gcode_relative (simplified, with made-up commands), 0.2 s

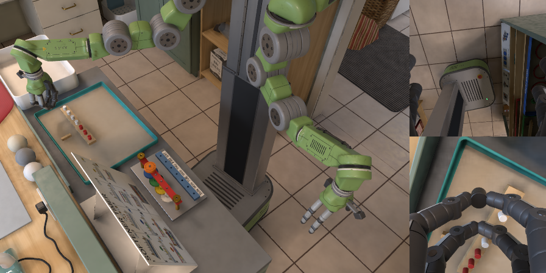R 566 -494 96, 0 -1 -100, -94 -34 0, 11, tips 18 -12 146, 18 15 146, -18 5 145, -18 -5 145. L 246 553 126, 0 0 -100, 96 -29 0, 126, tips 18 74 147, 18 -74 147, -18 -74 147, -18 74 147. Base. Camera 905 618 1135, -48 -42 -77, -68 73 2

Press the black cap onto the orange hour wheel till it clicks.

T1 G91 G1 X-9.0 Y51.4 Z19.2 A0.0 B0.0 C0.0 S0.0
